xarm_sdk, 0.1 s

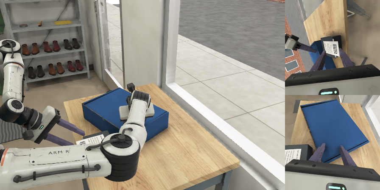R 649 -70 905, 34 52 -79, 84 -54 1, 63. L 408 -3 916, 66 -25 -71, -66 25 -71, 55. Base. Camera 85 -691 1513, 62 62 -49, 70 -71 0
right.set_servo_cartesian([649.3, -69.6, 904.8, 179.5, -38.0, 57.5])
right.set_gripper_position(416)
left.set_servo_cartesian([408.2, -2.8, 916.4, -135.0, 0.0, -111.1])
left.set_gripper_position(367)
base.move(0.0, 0.0, 0.0)

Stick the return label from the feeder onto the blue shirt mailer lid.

right.set_servo_cartesian([649.3, -68.7, 903.6, 179.7, -37.8, 57.5])
right.set_gripper_position(418)
left.set_servo_cartesian([413.5, -4.7, 898.9, -135.1, -0.1, -111.2])
